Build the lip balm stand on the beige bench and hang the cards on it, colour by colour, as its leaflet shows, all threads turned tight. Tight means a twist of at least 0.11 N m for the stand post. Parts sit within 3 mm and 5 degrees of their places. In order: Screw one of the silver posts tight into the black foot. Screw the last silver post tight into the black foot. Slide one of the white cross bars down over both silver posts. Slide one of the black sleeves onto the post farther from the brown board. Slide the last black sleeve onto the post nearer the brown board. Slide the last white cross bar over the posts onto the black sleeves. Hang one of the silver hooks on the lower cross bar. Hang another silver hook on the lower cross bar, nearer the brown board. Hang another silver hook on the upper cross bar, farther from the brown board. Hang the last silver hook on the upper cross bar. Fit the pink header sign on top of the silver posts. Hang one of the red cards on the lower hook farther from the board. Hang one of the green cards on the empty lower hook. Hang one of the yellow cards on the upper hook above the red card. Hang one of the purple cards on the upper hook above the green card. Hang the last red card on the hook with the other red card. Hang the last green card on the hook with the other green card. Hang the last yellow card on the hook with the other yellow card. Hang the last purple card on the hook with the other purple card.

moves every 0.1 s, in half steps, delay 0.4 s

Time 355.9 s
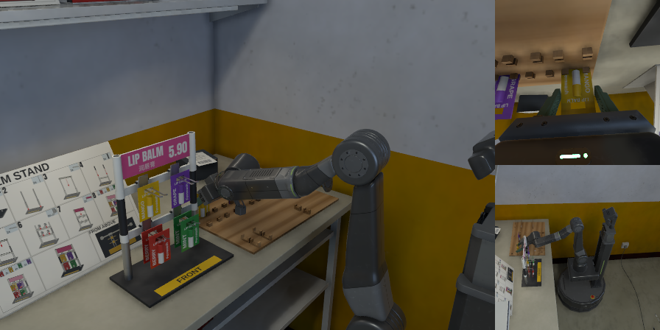C522 R470663564445568549434500425065e566589478

R500498500500500500496
hold
hold
hold
R502488498
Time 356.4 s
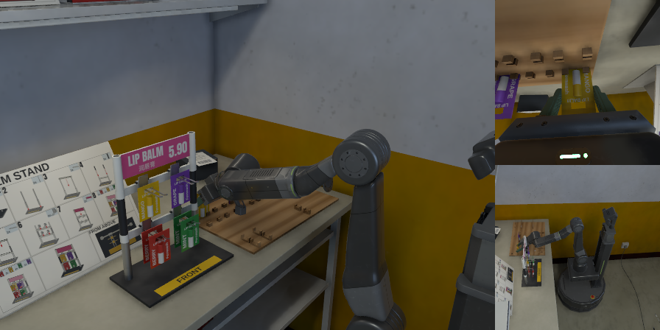C522 R470663564445568549434500425059e566589478

R502472498
R506456494
R512444488
R529438467498500500500
R548438446
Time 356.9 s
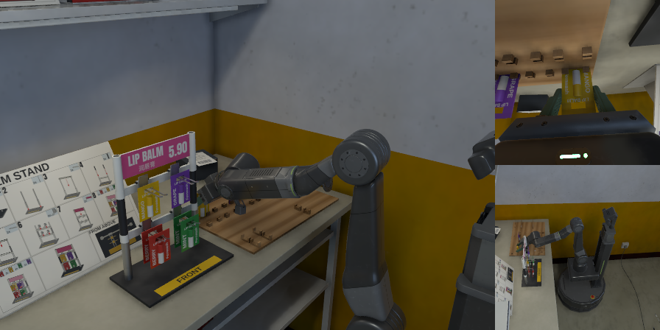C522 R470662564445568549434500425059e566589478

R556444428498500498500
R553452420498500496500
R541460411498500494500
R529468403498500492500
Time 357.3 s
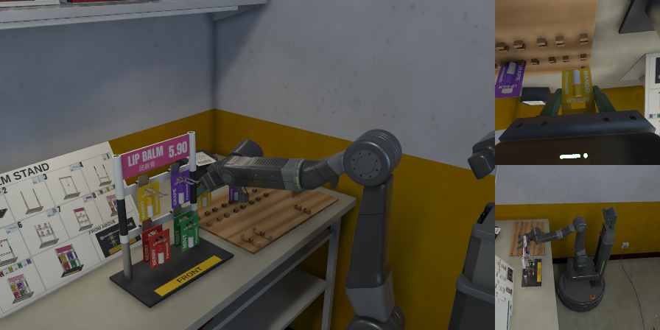C522 R473651561445568548434500425059e573588474

R517474397498500492500
R509480394500500490500
R501482394500500490500
R493484394498500492500
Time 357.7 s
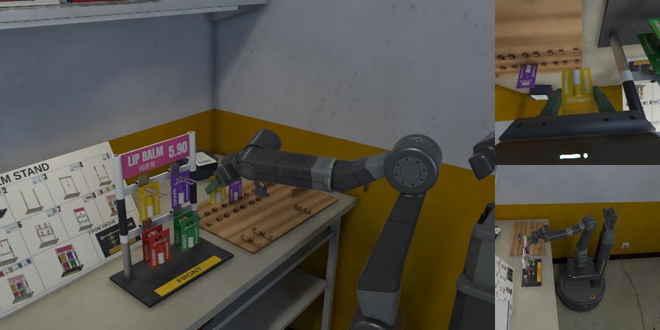C522 R484640544447570548434501425059e591588464

R479482395
R465480399500500498500
R451478406500500502500
R439476412500498506500
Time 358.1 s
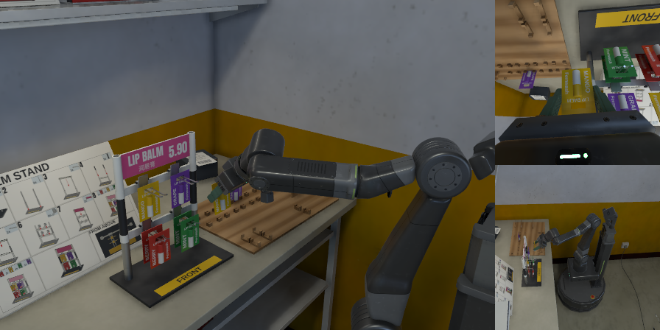C522 R487634521452573549434506425059e603589465

R428474422500498510500
R426474432500498512500
R436480448500498510500
R451484464500498508500
